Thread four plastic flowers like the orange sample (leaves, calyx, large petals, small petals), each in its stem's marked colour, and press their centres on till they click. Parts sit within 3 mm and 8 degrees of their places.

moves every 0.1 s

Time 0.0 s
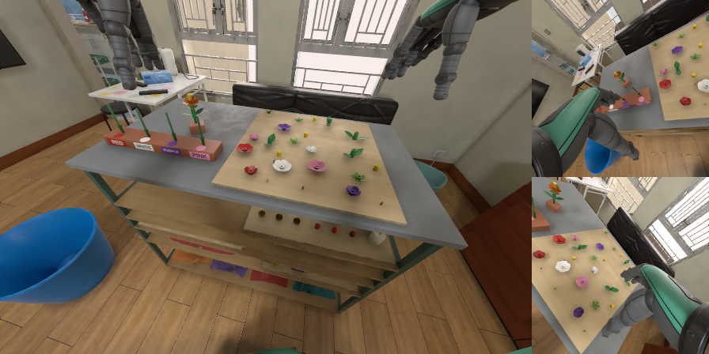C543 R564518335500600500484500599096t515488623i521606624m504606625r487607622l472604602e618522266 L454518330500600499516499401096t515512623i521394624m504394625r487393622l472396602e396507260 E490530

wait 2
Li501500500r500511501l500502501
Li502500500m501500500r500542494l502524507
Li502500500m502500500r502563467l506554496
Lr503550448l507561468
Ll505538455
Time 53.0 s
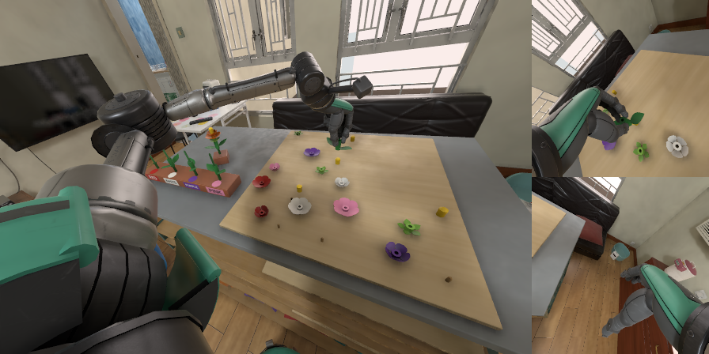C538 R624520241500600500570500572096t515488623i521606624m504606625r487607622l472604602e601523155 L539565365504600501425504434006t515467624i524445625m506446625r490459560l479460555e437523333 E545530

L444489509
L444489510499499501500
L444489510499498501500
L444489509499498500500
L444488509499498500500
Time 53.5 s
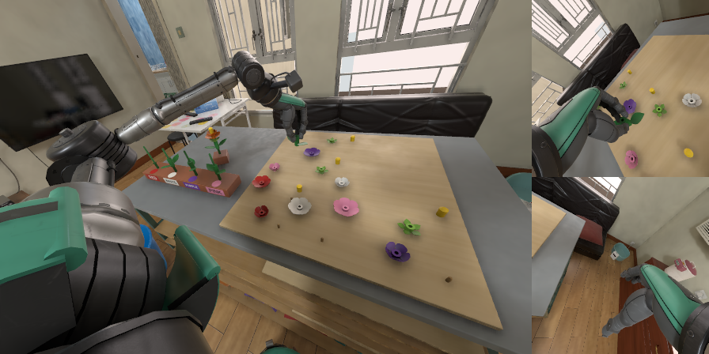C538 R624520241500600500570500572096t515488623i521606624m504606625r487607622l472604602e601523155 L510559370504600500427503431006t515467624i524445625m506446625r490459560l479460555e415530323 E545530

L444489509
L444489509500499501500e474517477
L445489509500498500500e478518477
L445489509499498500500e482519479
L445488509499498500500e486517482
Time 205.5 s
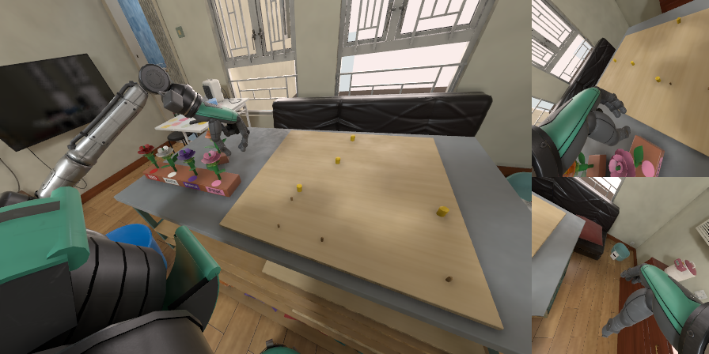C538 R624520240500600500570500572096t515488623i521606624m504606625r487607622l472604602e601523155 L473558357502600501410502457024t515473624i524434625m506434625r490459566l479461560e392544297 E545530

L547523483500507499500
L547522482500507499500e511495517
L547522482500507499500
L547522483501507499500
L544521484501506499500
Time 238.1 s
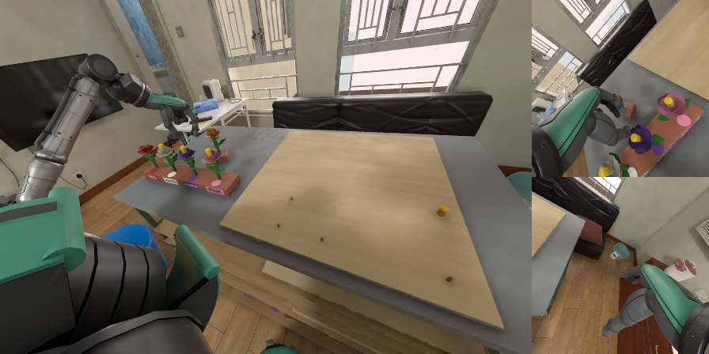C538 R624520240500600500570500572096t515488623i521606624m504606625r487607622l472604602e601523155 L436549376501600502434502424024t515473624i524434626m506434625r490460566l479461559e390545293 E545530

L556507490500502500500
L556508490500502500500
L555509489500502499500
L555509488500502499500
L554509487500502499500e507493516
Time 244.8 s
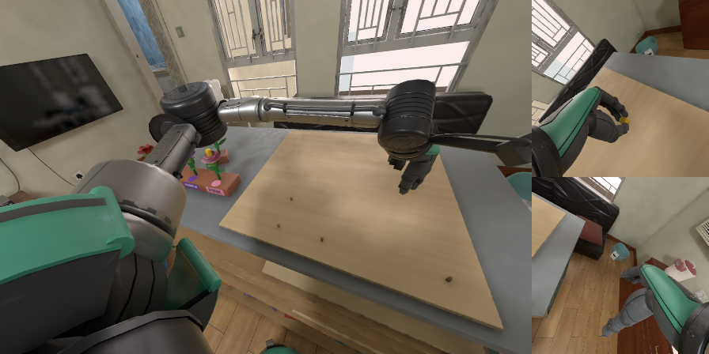C538 R624520240500600500570500572096t515488623i521606624m504606625r487607622l472604602e601523155 L562574323503600503423504436008t515466624i524443626m506443625r490458559l478460554e463524335 E545530

L452492531e446504500
L453491531e444505496
L452491530500498501500e446505492
L451490530
L451490529500498500500
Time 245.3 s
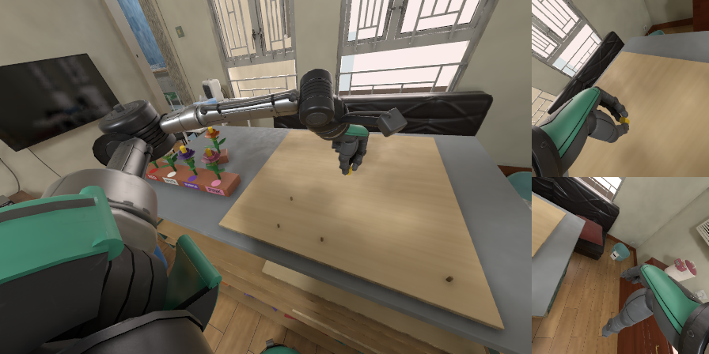C538 R624520240500600500570500572096t515488623i521606624m504606625r487607622l472604602e601523155 L540570337503600503425504434008t515466624i524443626m506443625r490458559l478460554e435527332 E545530

L451491528500498500500
L450491528
L450490528500498501500
L449490527
L449491525500498501500
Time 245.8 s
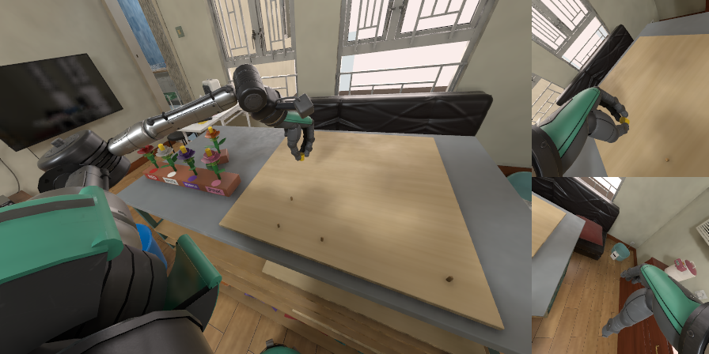C538 R624520240500600500570500572096t515488623i521606624m504606625r487607622l472604602e601523155 L514565352503600503427504432008t515466624i524443626m506443625r490458559l478460554e411533321 E545530

L448491524
L448491524499498500500
L448491523499498500500e477512474
L448490522500498500500e481513476
L447490521500498501500t502494498e484513478
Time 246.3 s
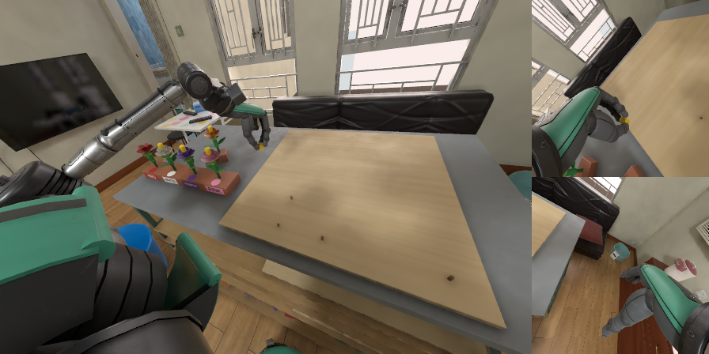C538 R623519240500600500570500572096t515488623i521606624m504606625r487607622l472604602e601523155 L484559365503600502429504429008t515466624i524443626m506443625r490458559l478460554e397538306 E545530

L447490520e486510480
L446491518500498501500e490509481
L446491517e491510483
L446491517500498500500
L445491517
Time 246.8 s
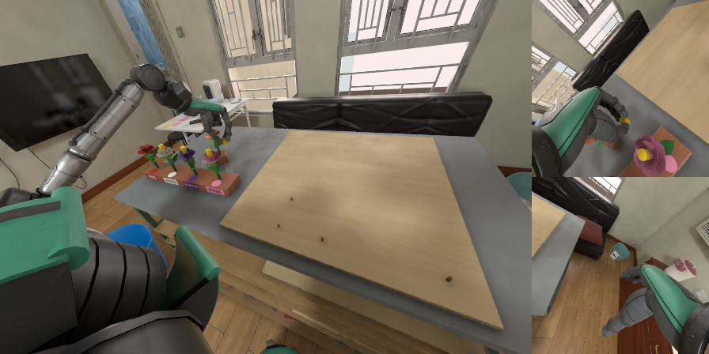C538 R624520240500600500570500572096t515488623i521606624m504606625r487607622l472604602e601523155 L456555375503600502431504427008t516466624i524443626m506443625r490458559l478460554e392544298 E545530

L445491515500498501500
L445491514500498501500
L444492513500498500500e499503497
L444493512500498500500e500502500
L444494512e501501502
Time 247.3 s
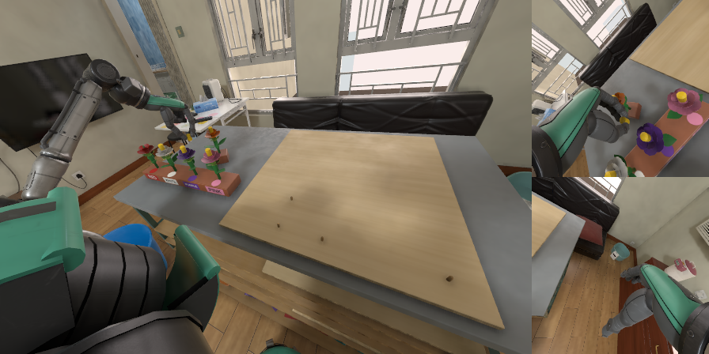C538 R624520240500600500570500572096t515488623i521606624m504606625r487607622l472604602e601523155 L427551382503600502434504425008t516466624i524443626m506443625r490458559l478460554e391545294 E545530

L444494511500498501500
L443495510500498501500
L443496510500498501500
L443497510500498501500
L445498510
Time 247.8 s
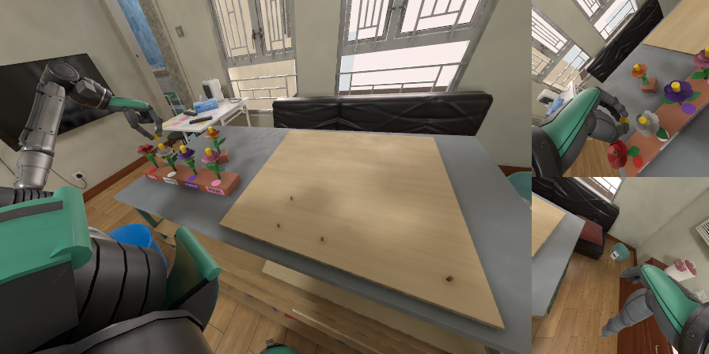C538 R624520240500600500570500572096t515488623i521606624m504606625r487607622l472604602e601523155 L398548388503600502436504423008t516466624i524443626m506443625r490458559l478460554e392542298 E545530

L450499509500498501500
L459501507
L472505504
L485507503
L494505502
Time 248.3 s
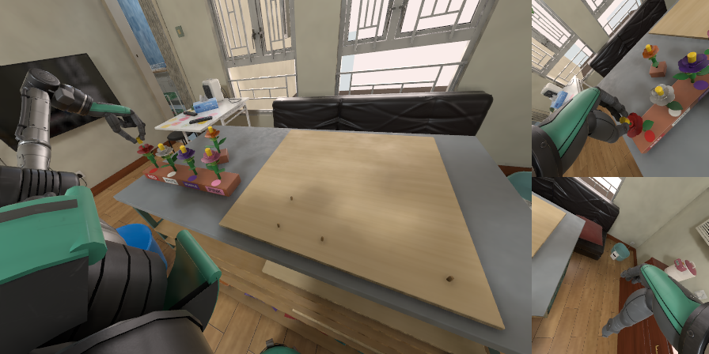C538 R624520240500600500570500572096t515488623i521606624m504606625r487607622l472604602e601523155 L382551390503600502437504423008t516466624i524443626m506443625r490458559l478460554e396536304 E545530

hold
L500500500
hold
Lt500494499
L501502500
L501504500
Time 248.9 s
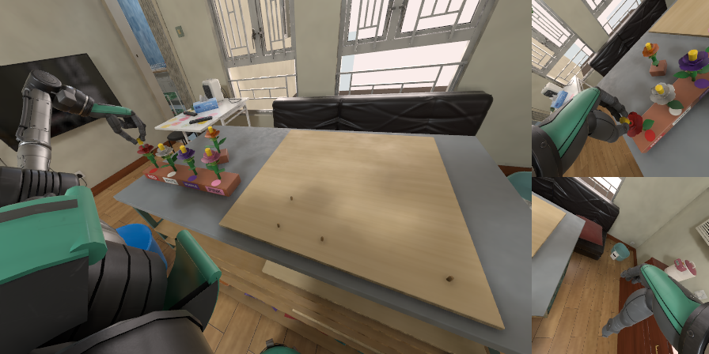C538 R624520240500600500570500572096t515488623i521606624m504606625r487607622l472604602e601523155 L382551391502600502437503422008t515466624i524443626m506443625r490458559l478460554e396537304 E545530

L501505500
L500504500
L500504500
L500504500
L500504500
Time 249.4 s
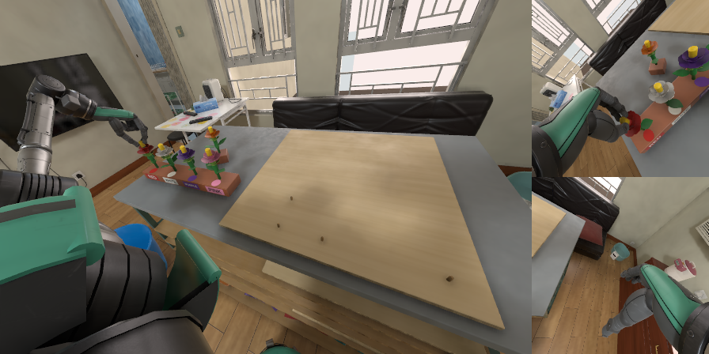C538 R624520240500600500570500572096t515488623i521606624m504606625r487607622l472604602e601523155 L382554391502600502437503422008t515466624i524443626m506443625r490458559l478460554e395537303 E545530

L500504500
hold
L500501500
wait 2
Lt500495498i500503499m500501499
Lt500498500i500501500m500501500
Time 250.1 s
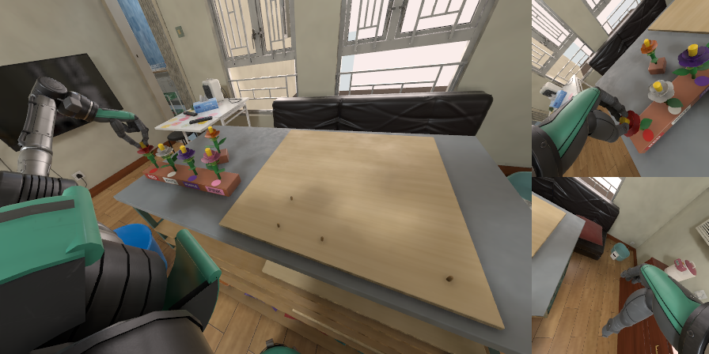C538 R624520240500600500570500572096t515488623i521606624m504606625r487607622l472604602e601523155 L382555391502600502437504422008t515466624i524443626m506443625r490458559l478460554e395538303 E545530

Lt500501500i500499500m500499500
Lt500501500i500498500m500499500
Lt500502500i500498500m500498500
Lt500503500i500497500m500497500
Lt500505500i500493500m500494500r500500501l500500501
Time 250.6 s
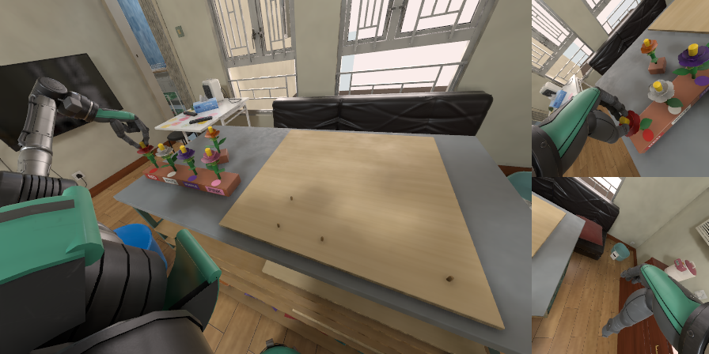C538 R624520240500600500570500572096t515488623i521606624m504606625r487607622l472604602e601523155 L382555391502600502437503422013t515469625i524441626m506441625r490458559l478460554e395538303 E545530

Lt500503500r500500502l500501502
Lm500496500l501502503
Li500499500r500500502l501501503
L500498500r500500502l501501502
L500492499t500499500r500500502l500500502
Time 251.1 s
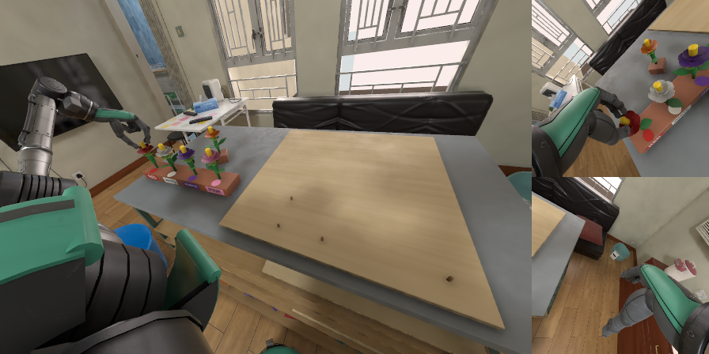C538 R624520240500600500570500572096t515488623i521606624m504606625r487607622l472604602e601523155 L382554391503600502437503422022t515472625i524435626m506435625r490459562l479461557e395538303 E545530

L500486499501500499500r500500502l500500502
L499483500503500495500r500500502
L498484500505500492500r500500502
L497488499507500489500
L496492499509500488500r500501501
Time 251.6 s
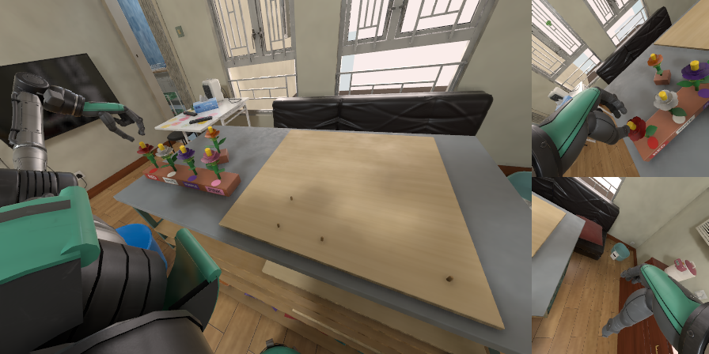C538 R624520240500600500570500572096t515488623i521606624m504606625r487607622l472604602e601523155 L382547391515598511438518423021t515471625i524435626m506435625r490459565l478461559e396537304 E545530

L496496499510500487500r500501501
L496499499509500487500
L498500500505500491500
L499500500
L501499500500500500500
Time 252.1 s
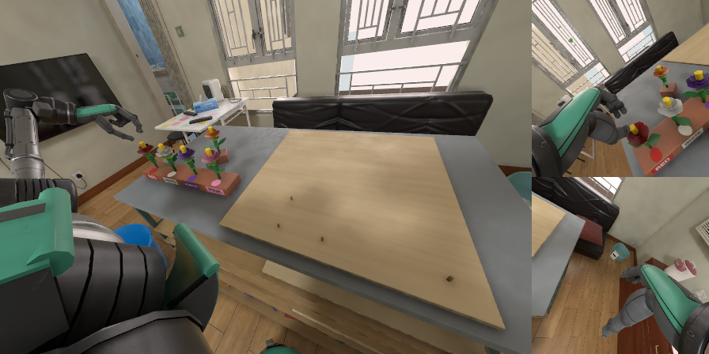C538 R624520240500600500570500572096t515488623i521606624m504606625r487607622l472604602e601523155 L381546391529593520442534426021t515471625i524435626m506435625r490460566l478461559e395539302 E545530

hold
hold
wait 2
Lt504498500i500496500m500499500
Lt528486497i502475500m500488503r500501507l500500502
Lt547468484i502452494m500455503r499493532l500501513
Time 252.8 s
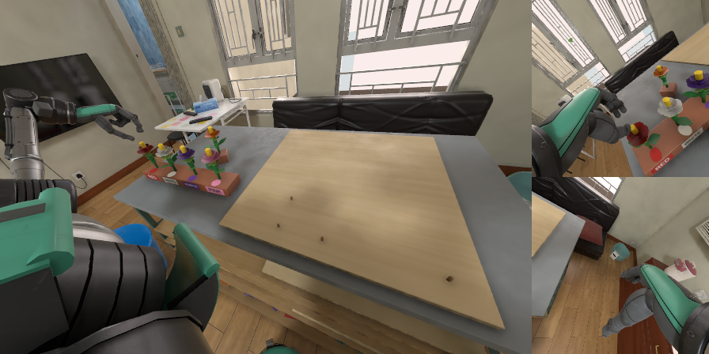C538 R624520240500600500570500572096t515488623i521606624m504606625r487607622l472604602e601523155 L381546391529594520442534426023t524468625i525427626m506432626r490460567l478461560e394540302 E545530

Lt545451468i502440481m499436493r494453553l493478540
Lt520444458i500452476m498432476r494408532l483435536
Lt495454462i500471478m498459478r494410501l479422512
Lt490476480i500486487l487442488
Lt494494496i499498498m500498498r499485491l497481490
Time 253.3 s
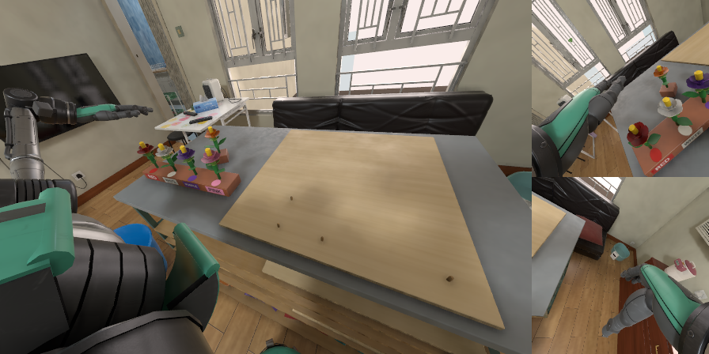C538 R624520240500600500570500572096t515488623i521606624m504606625r487607622l472604602e601523155 L381546391529594520442534426029t562399575i526359600m504352608r483365606l459386594e394540302 E545530

Lt499508507i494521518m499523514r500505504l500496497
Lt493522513i491555530m499569515r502545517l502516509
Lt481535512i492580522m501596482r505586495l511557508
Lt469543501i497569507m503575454r507584458l517575479
Lt471534493m502533455r506548451l514555459
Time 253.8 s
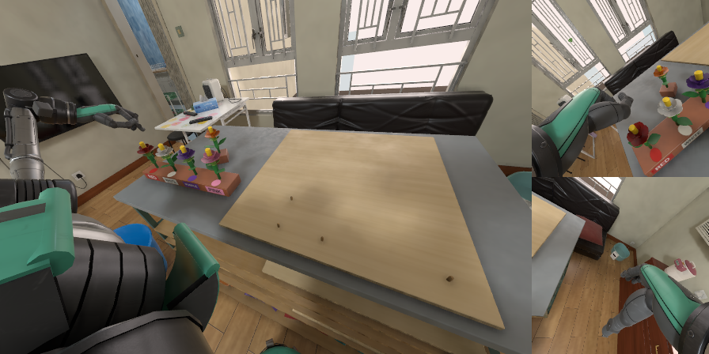C538 R624520240500600500570500572096t515488623i521606624m504606625r487607622l472604602e601523155 L381546391529594520442534426000t542433589i516436628m505450597r488448601l469442598e394540302 E545530

Lt480522492i501515497l509520465
Lt492509496i500506498m500501493r500502491l503502487
Lt496503497i500504499r500500494l501500495
L500502500
Re500500499 L500507500t499501499r500499497e501506500
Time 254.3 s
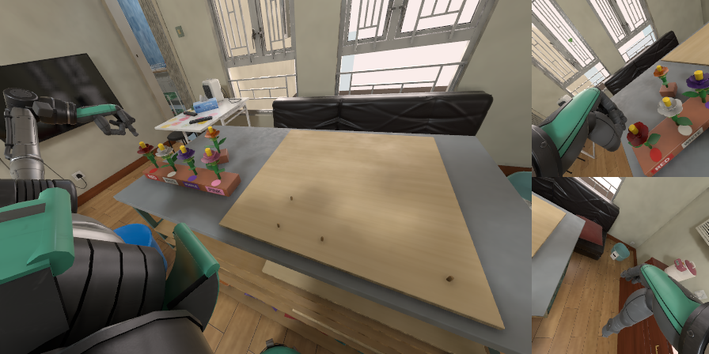C538 R624520240500600500570500572096t515488623i521606624m504606625r487607622l472604602e601523155 L381546391529594520442534426000t522455581i517452625m506457575r490460567l478461561e394540302 E545530

L500510500t499501499l500500499
L500509500
L500506500
hold
hold
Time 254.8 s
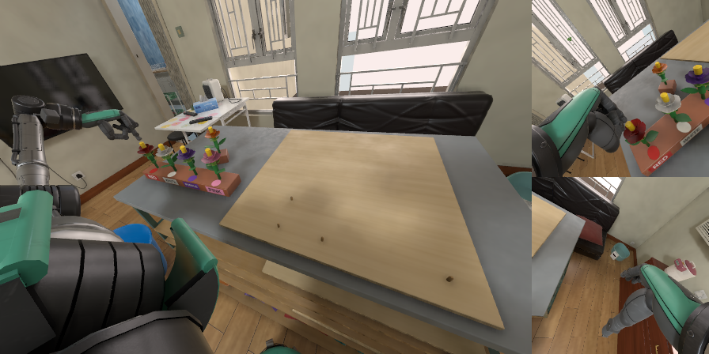C538 R624520240500600500570500572096t515488623i521606624m504606625r487607622l472604602e601523155 L381550391529594520442534426000t521456580i517452625m506457575r490460566l478461560e394542301 E545530

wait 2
L500502499
L500504499
L500505499
L500504500
L499505500
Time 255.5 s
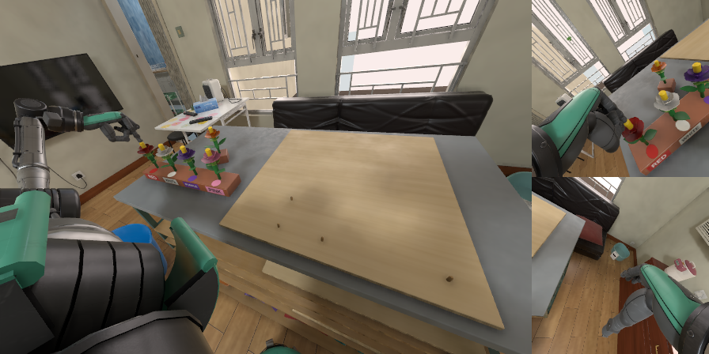C538 R624520240500600500570500572096t515488623i521606624m504606625r487607622l472604602e601523155 L381552391529594520442534426000t521456580i517452625m506457575r490460566l478461560e394544301 E545530

L499506500
L499507500
L498507501
hold
L498507501
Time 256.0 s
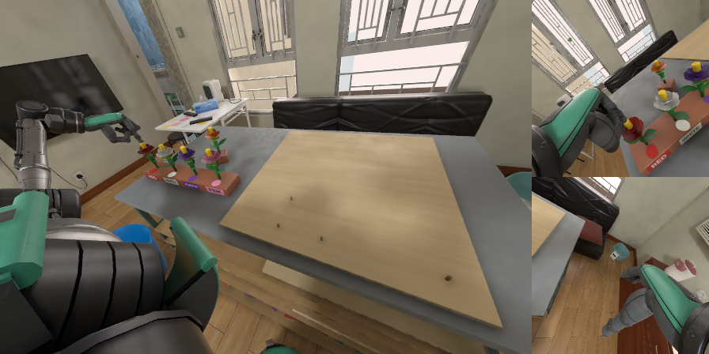C538 R624520240500600500570500572096t515488623i521606624m504606625r487607622l472604602e601523156 L381553391529593521442535426000t521456580i517452625m506457575r490460566l478461560e394544301 E545530

hold
hold
L498509501
L497511502
L496513502
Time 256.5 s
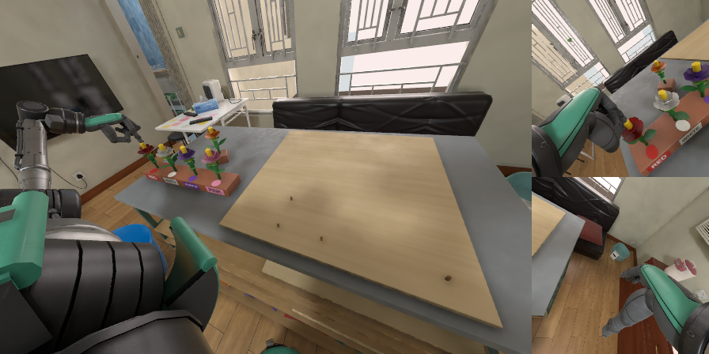C538 R624520240500600500570500572096t515488623i521606624m504606625r487607622l472604602e601523156 L381553391530593521442535426000t521456580i517452625m506457575r490460566l478461560e394544301 E545530

L496514502
hold
hold
L497509501
L498505501
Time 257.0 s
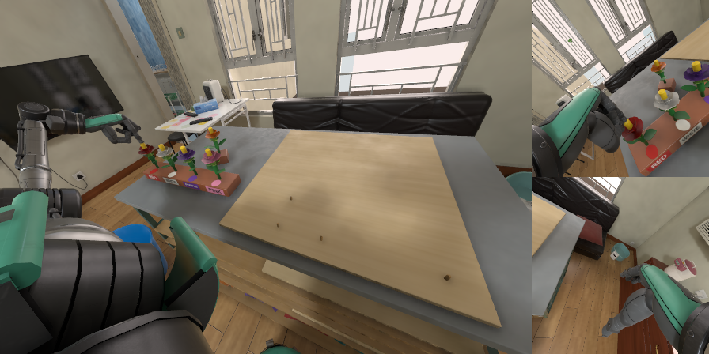C538 R624520240499600500570500572096t515488623i521606624m504606625r487607622l472604602e600523156 L381553392530593521442535426000t521456580i517452625m506457575r490460566l478461560e394544302 E545530

L498501501
L500497500
L503492498
L507489496
L515491493
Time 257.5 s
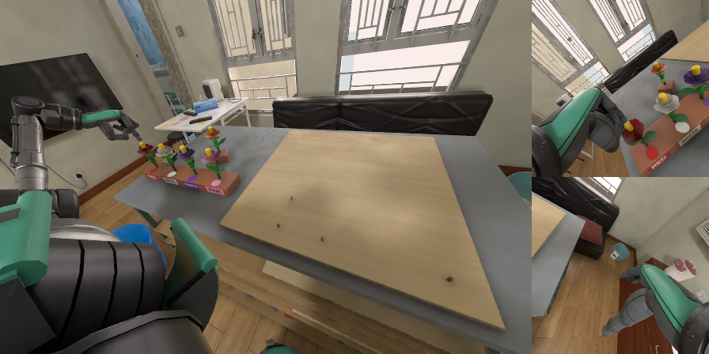C538 R624520240500600500570500572096t515488623i521606624m504606625r487607622l472604602e601523155 L382551390529594520442534426000t521456580i517452625m506457574r490460566l478461560e393544300 E545530

L524495489
L532498486
L536499484
L534500485
L529501487
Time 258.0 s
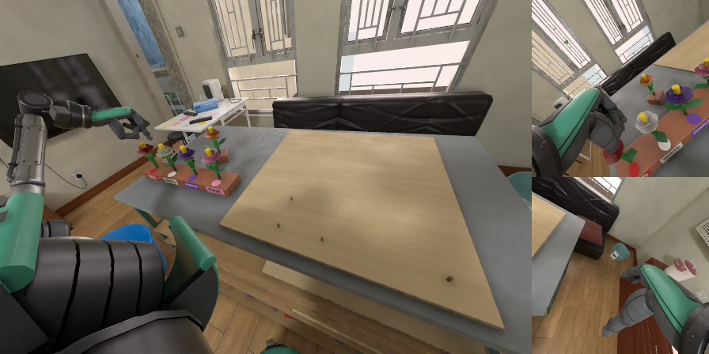C538 R624520240500600500570500572096t515488623i521606624m504606625r487607622l472604602e601523155 L398549383528594520442534426000t521456580i517452625m506457574r490460566l478461560e390553289 E545530

L520502491e500511492
L512503495
L505502498
hold
hold
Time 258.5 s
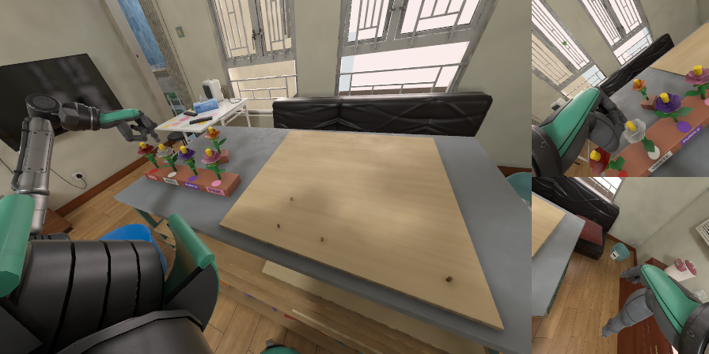C538 R624520240500600500570500572096t515488623i521606624m504606625r487607622l472604602e601523155 L404550381529594520442534426000t521456580i517452625m506457574r490460566l478461560e390557286 E545530

L501503500
L501506499
L501507499
L500505500
L499506501
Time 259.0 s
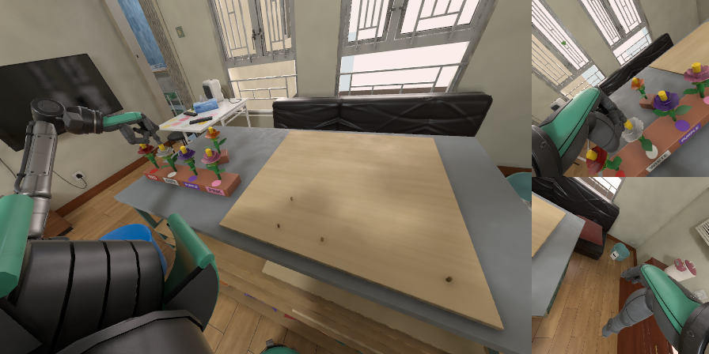C538 R624520240500600500570500572096t515488623i521606624m504606625r487607622l472604602e601523155 L404552381529594520442534426000t521456580i517452625m506457574r490460566l478461560e390558285 E545530

L498509501
L498511501500500500500
L497512502
L498512503
hold
hold
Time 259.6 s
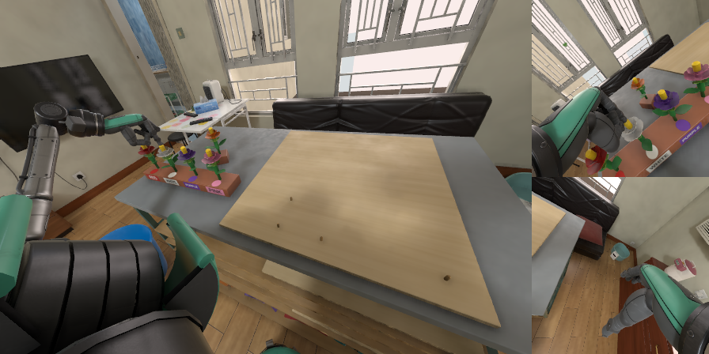C538 R624520241499600500570500572096t515488623i521606624m504606625r487607622l472604602e601523156 L404553381530593522442535426000t521456580i517452624m506457574r490460566l478461560e390558285 E545530

hold
L498508502
L498505501
L499501501
L500498500
L503493499
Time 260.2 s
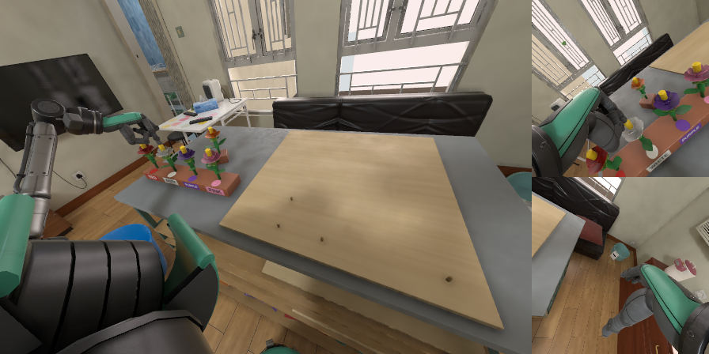C538 R624520240500600500570500572096t515488623i521606624m504606625r487607622l472604602e601523155 L404552380529593520442534426000t521456580i517452624m506457574r490460566l478461560e390558285 E545530

L507489497
L515490493
L524494489
L532498486e500510488
L536499484e501512488
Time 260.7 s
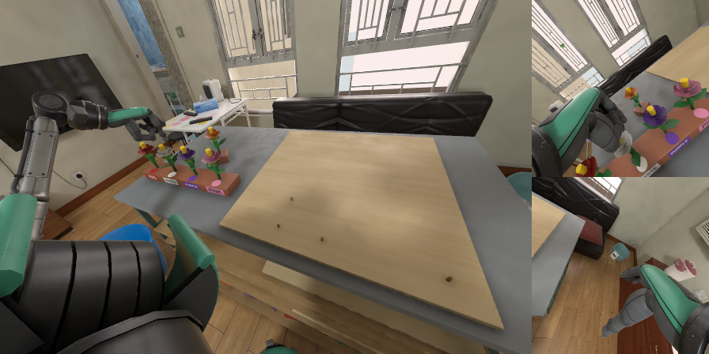C538 R624520240500600500570500572096t515488623i521606624m504606625r487607622l472604602e601523155 L415549376529594520442534426000t521456580i517452624m506457574r490460566l478461560e390559282 E545530

L534500485
L528500487
L519502491
L512503494
L506502498
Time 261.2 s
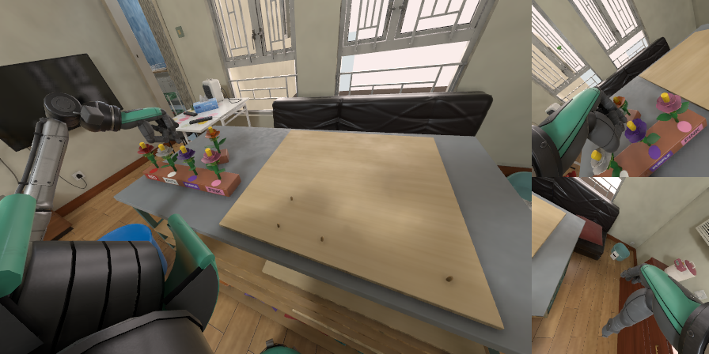C538 R624520240500600500570500572096t515488623i521606624m504606625r487607622l472604602e601523155 L427550370529594520442534426000t521456580i517452624m506457574r490460566l478461560e390562277 E545530

hold
hold
hold
L500503499
L500507499
L500507500
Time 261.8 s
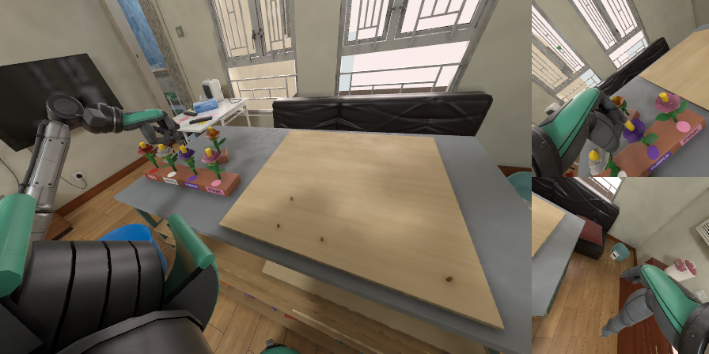C538 R624520240500600500570500572096t515488623i521606624m504606625r487607622l472604602e601523155 L427551370529594520442534426000t521456580i517452624m506457574r490460566l478461560e390563276 E545530

L500505500
L499506501
L499509501
L498511501
L498512502
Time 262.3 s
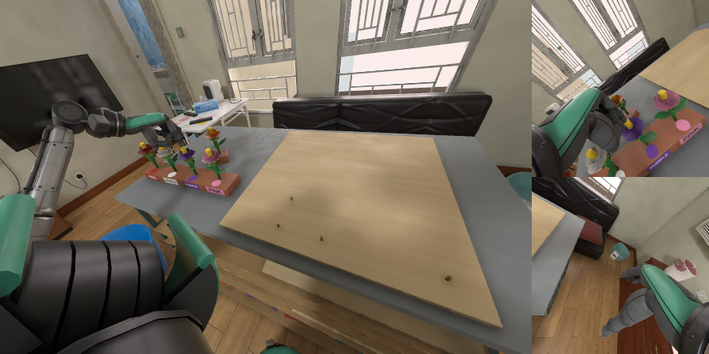C538 R624520240500600500570500572096t515488623i521606624m504606625r487607622l472604602e601523156 L427553371530593521442535426000t521456580i517452625m506457574r490460566l478461560e390563276 E545530

L498512502
hold
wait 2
L499508502i500501500
L499504502e501502502
L500501502
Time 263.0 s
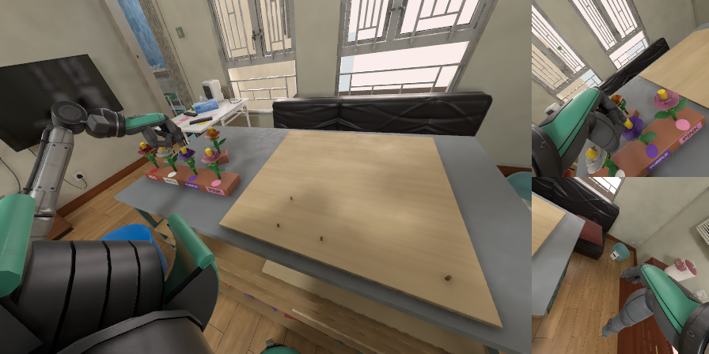C538 R624520240500600500570500572096t515488623i521606624m504606625r487607622l472604602e601523156 L426553371530593521442535426000t521456580i517452625m506457574r490460566l478461560e390564276 E545530

L500497501
L503493499i500501500
L507489496
L516491492i500499500
L524495489i500499500
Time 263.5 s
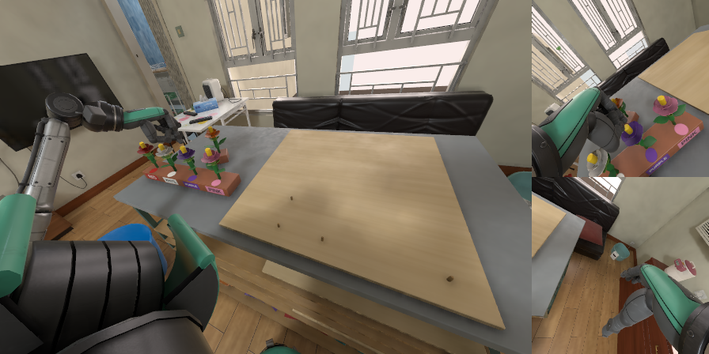C538 R624519240500600500570500572096t515488623i521606624m504606625r487607622l472604602e601523155 L430549369529594520442534426000t521456580i517454624m506457574r490460566l478461560e389562276 E545530

L532498486e500503494
L536499484e501504496
L534500485i500498501e500503495
L528501487t500499500e500501497
L519501491e500501498
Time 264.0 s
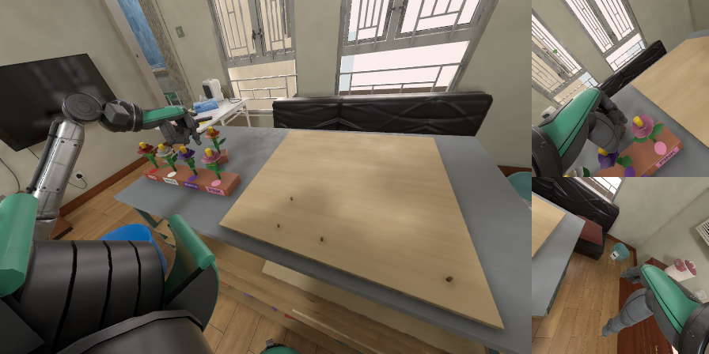C538 R624520240500600500570500572096t515488623i521606624m504606625r487607622l472604602e601523155 L445549362529594520442534426000t521457580i518454624m506457574r490460566l478461560e389563274 E545530

L512503494
Li499499500
hold
L500500500
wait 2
L500501501
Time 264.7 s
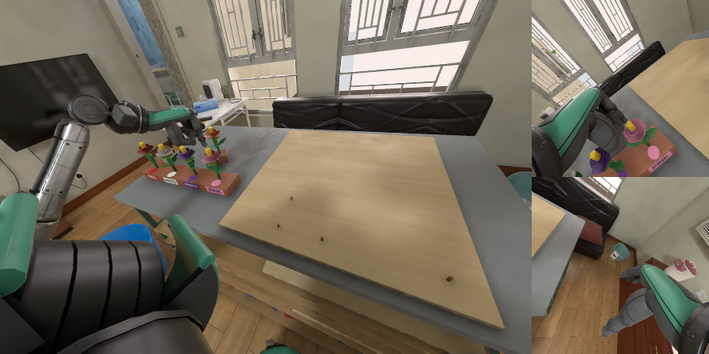C538 R624520240500600500570500572096t515488623i521606624m504606625r487607622l472604602e601523155 L449550360529594520442534426000t521456580i518454624m506457574r490460566l478461560e389563274 E545530

L501503501
L501504501
L500504500
L500503500
L500504500
